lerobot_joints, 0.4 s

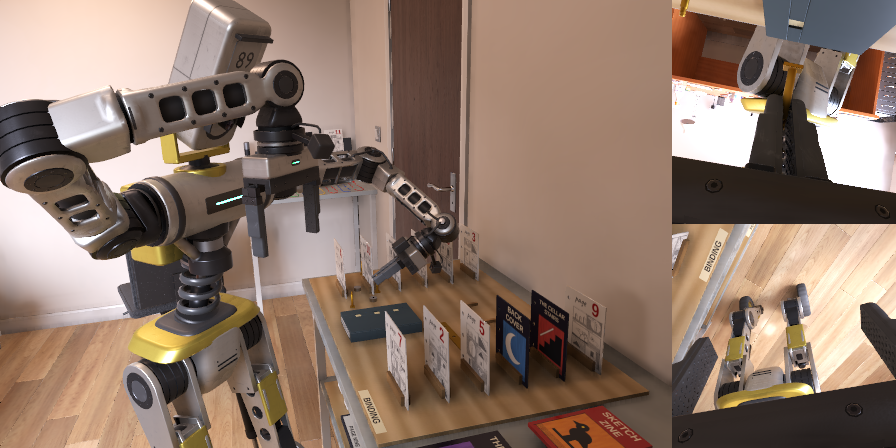R joints 131 39 -101 103 -55 98 -116, 375 -148 399, 0 0 -100, 0 -100 0, 110. L joints 88 76 -116 93 -47 97 -131, 255 335 132, -64 -53 -56, 63 -77 0, 5. Torso joints 464. Base. Camera 808 -672 604, -53 80 -27, 84 54 -5
{"right_j1.pos": 131.5, "right_j2.pos": 39.2, "right_j3.pos": -100.9, "right_j4.pos": 103.4, "right_j5.pos": -55.4, "right_j6.pos": 98.1, "right_j7.pos": -116.3, "right_grip.pos": 100, "left_j1.pos": 88.1, "left_j2.pos": 75.6, "left_j3.pos": -116.4, "left_j4.pos": 93.4, "left_j5.pos": -47.4, "left_j6.pos": 97.2, "left_j7.pos": -131.2, "left_grip.pos": 4, "t1.pos": 464.1, "forward.pos": 0.0, "left.pos": 0.0, "turn_left.pos": 0.0}

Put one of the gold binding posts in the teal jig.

{"right_j1.pos": 131.5, "right_j2.pos": 39.2, "right_j3.pos": -100.9, "right_j4.pos": 103.5, "right_j5.pos": -55.4, "right_j6.pos": 98.1, "right_j7.pos": -116.3, "right_grip.pos": 100, "left_j1.pos": 81.0, "left_j2.pos": 71.3, "left_j3.pos": -117.4, "left_j4.pos": 88.3, "left_j5.pos": -48.1, "left_j6.pos": 91.8, "left_j7.pos": -137.0, "left_grip.pos": 0, "t1.pos": 464.2, "forward.pos": 0.0, "left.pos": 0.0, "turn_left.pos": 0.0}
